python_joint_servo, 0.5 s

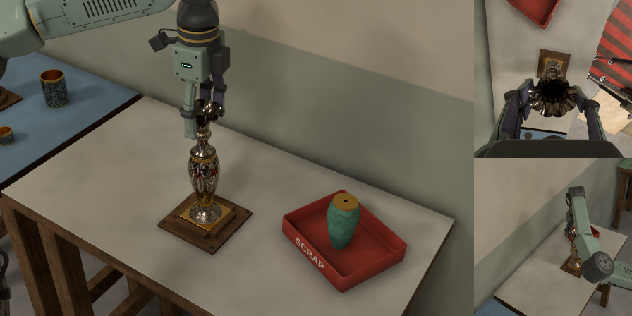R joints -52 121 73 93 58 103 -153, 685 -26 1042, 0 0 -100, -98 -22 0, 68. Torso joints 576. Base. Camera 58 -570 1604, 63 47 -62, 60 -80 0
arm.servo_j([-0.909, 2.105, 1.266, 1.628, 1.004, 1.804, -2.663])
arm.gripper.move(0.068)
torso.move(0.576)
base.move(0.000, 0.000, 0.000)

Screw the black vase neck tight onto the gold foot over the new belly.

arm.servo_j([-0.883, 2.038, 1.209, 1.630, 1.061, 1.866, -2.322])
arm.gripper.move(0.058)
